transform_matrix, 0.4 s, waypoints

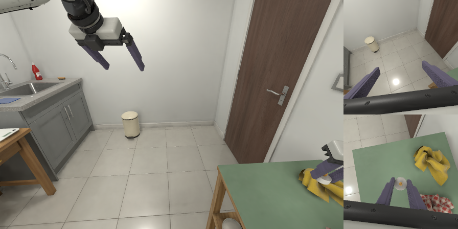R 498 -482 990, 33 -9 -94, -26 -97 0, 36. L 681 202 1303, 70 -11 -71, -16 -99 0, 128. Base. Head 3 28. Camera 161 4 1385, 88 4 -47, 4 -100 0
right matrix: 0.907 -0.260 0.332 0.498 -0.245 -0.966 -0.088 -0.482 0.343 -0.001 -0.939 0.990; gripper: 0.036
left matrix: 0.700 -0.159 0.696 0.681 -0.110 -0.987 -0.114 0.202 0.705 0.003 -0.709 1.303; gripper: 0.128
base: 0.000 0.000 0.000
head: 0.045 0.486

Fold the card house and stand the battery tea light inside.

right matrix: 0.908 -0.261 0.328 0.496 -0.243 -0.965 -0.094 -0.483 0.341 0.005 -0.940 0.990; gripper: 0.028
left matrix: 0.700 -0.158 0.697 0.680 -0.110 -0.987 -0.113 0.200 0.706 0.002 -0.708 1.304
base: 0.000 0.000 -0.209
